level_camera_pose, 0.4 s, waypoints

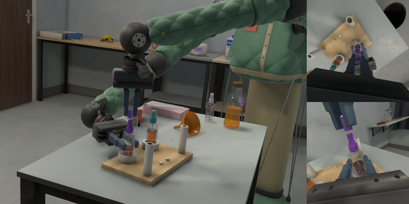R -39 381 960, 62 14 -77, -78 0 -63, 35. L -42 282 966, 0 100 0, -99 0 -15, 15. Base. Camera 449, 2 25 97, 100 -9 0
R490595490562514423422500437035 L490570491500600500401500485015 B500500500

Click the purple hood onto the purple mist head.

R490595490562514423422500437033 L489571491500600500401500485010
